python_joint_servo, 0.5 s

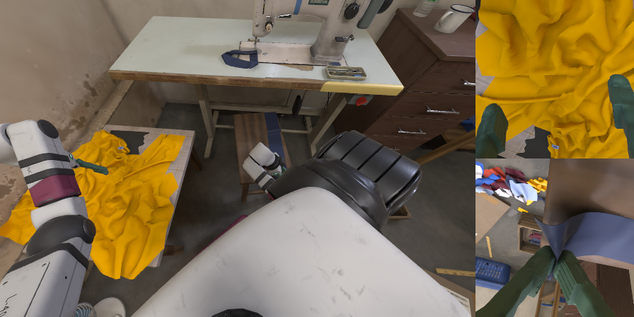R joints -10 6 95 -23 -106 123, 202 -401 492, -36 -46 -81, 78 -62 0, 2. L joints 53 7 64 12 -114 13, 562 212 679, 0 0 -100, 0 100 0, 100. Torso joints 528. Camera 101 -42 1160, 38 -32 -87, -64 -77 0
right.servo_j([-0.173, 0.106, 1.659, -0.407, -1.854, 2.143])
right.gripper.move(0.002)
left.servo_j([0.927, 0.117, 1.113, 0.205, -1.996, 0.233])
left.gripper.move(0.100)
torso.move(0.528)

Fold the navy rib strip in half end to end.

right.servo_j([-0.275, 0.134, 1.848, -0.217, -1.908, 2.146])
right.gripper.move(0.005)
